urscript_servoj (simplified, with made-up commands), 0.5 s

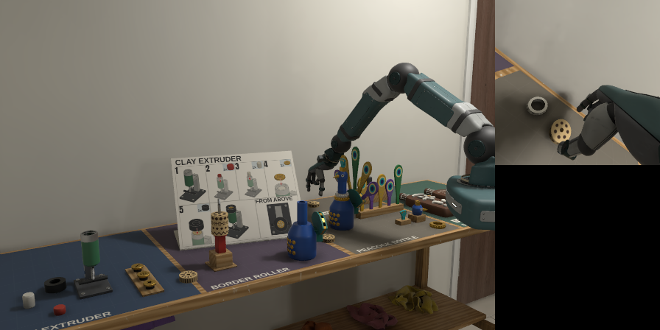R joints 41 49 89 4 11, 574 -420 865, 9 8 -99, 64 -77 0, 45, tips 15 6 124, 15 88 125, 6 43 74. Torso joints 634. Base. Camera 431 1407 1328, 22 -96 -19, -98 -22 -2
servoj([0.7168, 0.8612, 1.5552, 0.0694, 0.1991])
rq_move(136)
set_thumb([0.015, 0.006, 0.124])
set_index([0.015, 0.088, 0.125])
set_middle([0.006, 0.043, 0.074])
set_torso([0.634])
set_base([0.000, 0.000, 0.0000])

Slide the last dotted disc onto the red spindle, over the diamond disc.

servoj([0.7110, 0.9492, 1.5272, 0.0095, 0.2037])
rq_move(150)
set_thumb([0.015, 0.009, 0.124])
set_index([0.015, 0.085, 0.125])
set_middle([0.006, 0.043, 0.075])
set_base([0.000, 0.000, -0.0002])
